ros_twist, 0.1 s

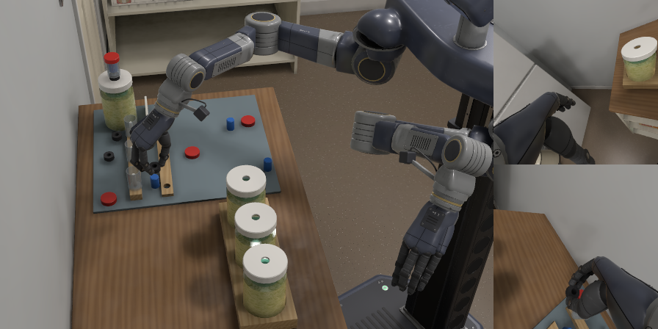R 627 -338 1033, 0 0 -100, 100 8 0, 19, tips 15 28 124, 23 60 126, 6 62 125, -10 41 57, -22 41 51. L 355 237 1084, 0 0 -100, -94 -34 0, 96, tips 15 12 123, 21 -106 124, 4 -106 125, -13 -107 122, -28 -104 102. Base. Camera 1106 815 2158, -40 -62 -67, -84 54 0

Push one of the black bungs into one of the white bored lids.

right_twist: {linear: {x: -0.038, y: 0.226, z: 0.056}, angular: {x: -0.02, y: -0.01, z: 0.69}}
right_gripper: {position: 0.004}
right_thumb: {thumb_x: 0.000, thumb_y: 0.000, thumb_z: 0.000}
right_index: {index_x: 0.000, index_y: 0.000, index_z: 0.000}
right_middle: {middle_x: 0.000, middle_y: 0.000, middle_z: 0.000}
right_ring: {ring_x: 0.000, ring_y: 0.000, ring_z: 0.000}
right_little: {little_x: 0.000, little_y: 0.000, little_z: 0.000}
left_twist: {linear: {x: 0.000, y: 0.000, z: 0.000}, angular: {x: 0.00, y: 0.00, z: 0.00}}
left_gripper: {position: 0.096}
left_thumb: {thumb_x: 0.000, thumb_y: 0.000, thumb_z: 0.000}
left_index: {index_x: 0.000, index_y: 0.000, index_z: 0.000}
left_middle: {middle_x: 0.000, middle_y: 0.000, middle_z: 0.000}
left_ring: {ring_x: 0.000, ring_y: 0.000, ring_z: 0.000}
left_little: {little_x: 0.000, little_y: 0.000, little_z: 0.000}
cmd_vel: {linear: {x: 0.000, y: 0.000}, angular: {z: 0.00}}
